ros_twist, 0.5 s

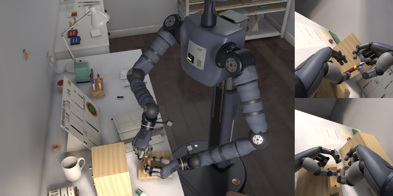R 523 136 121, 3 6 -100, 89 44 5, 16, tips 17 25 106, 17 69 108, 6 43 74, -10 40 66, -22 39 60. L 518 149 88, 53 -85 0, -85 -53 0, 30, tips 15 -24 125, 24 -69 125, 6 -70 125, -10 -40 66, -22 -39 60. Base. Camera 1016 1018 1268, -40 -67 -62, -83 55 -6

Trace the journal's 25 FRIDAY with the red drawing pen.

right_twist: {linear: {x: -0.006, y: -0.022, z: -0.001}, angular: {x: -0.01, y: -0.02, z: 0.36}}
right_gripper: {position: 0.013}
right_thumb: {thumb_x: 0.001, thumb_y: 0.004, thumb_z: 0.000}
right_index: {index_x: 0.001, index_y: -0.008, index_z: 0.000}
right_middle: {middle_x: 0.002, middle_y: 0.000, middle_z: 0.000}
right_ring: {ring_x: 0.000, ring_y: 0.002, ring_z: -0.003}
right_little: {little_x: 0.002, little_y: 0.000, little_z: 0.000}
left_twist: {linear: {x: -0.009, y: -0.013, z: 0.000}, angular: {x: 0.00, y: 0.00, z: 0.00}}
left_gripper: {position: 0.030}
left_thumb: {thumb_x: 0.000, thumb_y: 0.000, thumb_z: 0.000}
left_index: {index_x: 0.000, index_y: 0.000, index_z: 0.000}
left_middle: {middle_x: 0.000, middle_y: 0.000, middle_z: 0.000}
left_ring: {ring_x: 0.000, ring_y: 0.000, ring_z: 0.000}
left_little: {little_x: 0.000, little_y: 0.000, little_z: 0.000}
cmd_vel: {linear: {x: 0.000, y: 0.000}, angular: {z: 0.000}}
